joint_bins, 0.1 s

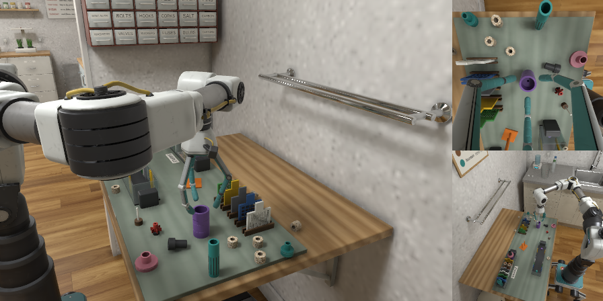R joints 111 67 -105 112 -85 87 75, 460 -277 885, 0 0 -100, -86 50 0, 59, tips 0 -36 199, 31 18 200, -31 18 200. Torso joints 269. Base. Camera 185 -972 1332, 41 83 -38, 90 -44 0

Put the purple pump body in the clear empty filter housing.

127 128 125 128 127 125 128 78 128 130 128 126 127 128 130 127 128 129 128 128 128
